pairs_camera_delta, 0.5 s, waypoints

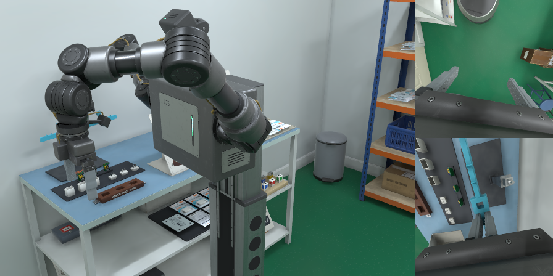R -565 -61 2016, 3 93 37, -74 -23 63, 7. L -292 108 1004, 2 93 37, 61 28 -74, 110. Base. Camera 1703, -2 -93 -38

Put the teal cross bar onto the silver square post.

R: position x=-44 y=-37 z=-15 rotation rx=-0.1 ry=+0.3 rz=+0.6 grip=-7 | L: position x=+0 y=+0 z=+1 rotation rx=+0.1 ry=+0.0 rz=+0.0 | base forward=+0 left=+0 turn_left=+0.0
